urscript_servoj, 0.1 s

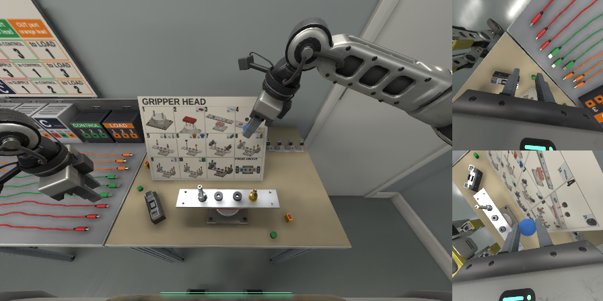R joints 84 38 -73 110 -91 84 2, 431 -64 1094, 12 32 -94, 94 -35 0, 32. L joints 89 90 -100 130 -97 82 163, 301 350 990, 0 0 -100, 84 54 0, 34. Torso joints 490. Base. Head 0 49. Camera 118 0 1360, 66 0 -75, 0 -100 0
servoj([1.4617, 0.6561, -1.2803, 1.9150, -1.5936, 1.4640, 0.0333]) # right
rq_move(181) # right
servoj([1.5583, 1.5695, -1.7376, 2.2664, -1.6881, 1.4289, 2.8495]) # left
rq_move(176) # left
set_torso([0.490])
set_base([0.000, 0.000, 0.0000])
set_head([0.0000, 0.8510])

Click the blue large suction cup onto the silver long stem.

servoj([1.4491, 0.5535, -1.2957, 1.9542, -1.5924, 1.4555, 0.0131]) # right
rq_move(204) # right
set_base([0.000, 0.000, -0.0001])
set_head([-0.0002, 0.8499])
